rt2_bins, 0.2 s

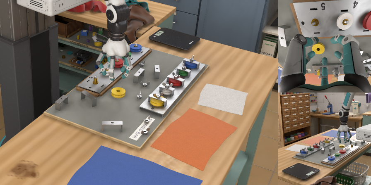R 491 -96 89, 0 0 -100, 75 66 0, 64, tips 0 -40 147, 38 -12 146, 24 33 146, -23 32 147, -38 -12 147. Camera 1429 -1388 997, -45 72 -53, 82 57 7

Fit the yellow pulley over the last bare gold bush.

0 150 114 121 128 128 126 151 128 128 128 128 128 128 128 128 128 128 128 128 128 128 128
